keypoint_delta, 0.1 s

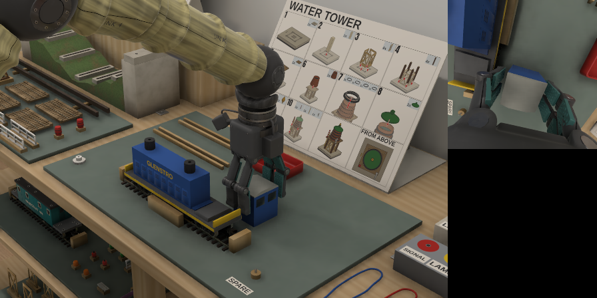R 52 679 1129, 0 100 0, 75 0 66, 74. Camera 734, 0 46 89, 100 1 0

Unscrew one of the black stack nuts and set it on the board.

R500496500500501500500500500
